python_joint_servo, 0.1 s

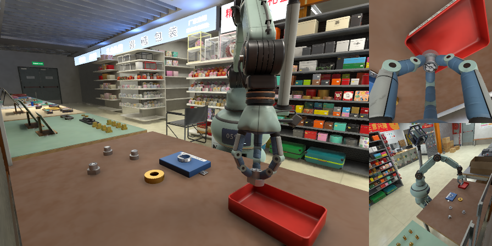R joints -12 40 84 -3 41 12, 577 121 85, 11 2 -99, 99 2 11, 20, tips 0 -18 146, 15 9 146, -16 9 146. Torso joints 274. Base. Camera 1007 132 280, -90 -39 -20, -40 92 -1
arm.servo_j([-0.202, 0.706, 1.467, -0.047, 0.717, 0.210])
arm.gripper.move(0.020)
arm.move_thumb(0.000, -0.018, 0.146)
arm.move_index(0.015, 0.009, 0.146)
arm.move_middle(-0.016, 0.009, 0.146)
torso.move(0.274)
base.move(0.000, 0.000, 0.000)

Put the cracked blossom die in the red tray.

arm.servo_j([-0.243, 0.838, 1.201, -0.039, 0.960, 0.275])
arm.gripper.move(0.005)
arm.move_thumb(0.000, -0.005, 0.140)
arm.move_index(0.000, 0.000, 0.137)
arm.move_middle(-0.002, -0.001, 0.137)
